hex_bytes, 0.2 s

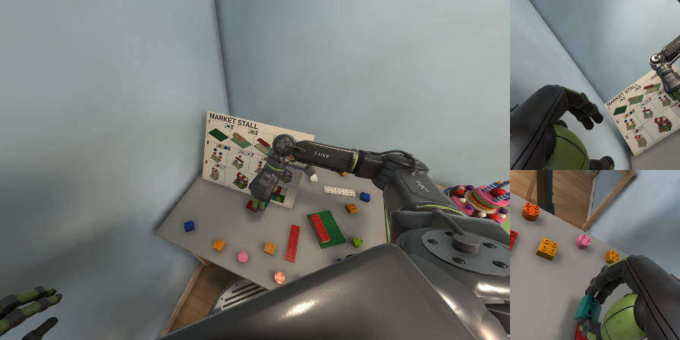R 35 545 294, -1 100 0, -62 0 -79, 25, tips 15 28 124, 24 68 125, 6 68 125, -10 41 57, -22 41 51. L -344 366 -5, 34 64 69, -29 77 -57, 42, tips 15 -18 124, 24 -76 126, 6 -75 125, -10 -40 66, -21 -39 59. Base. Head -19 51. Camera 636, 0 77 63, 100 0 0

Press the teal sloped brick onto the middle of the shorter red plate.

A4773C7E880C805588E418008008008008008008008008008008008008008008008008008008008008008EA800800800800800800800800800800800800800800800800800800800800
